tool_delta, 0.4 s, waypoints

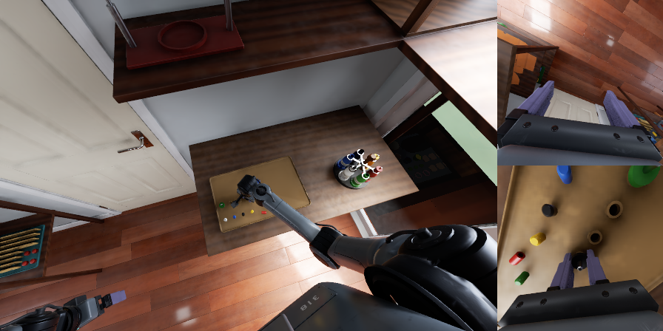R -4 925 237, 0 100 0, -85 0 52, 27. L -447 691 -168, 0 100 0, -85 0 -52, 94. Base. Head -31 66. Camera 943, 0 91 41, 100 0 0

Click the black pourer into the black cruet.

R489492468500500500473 L500500500 B500500500 E501500
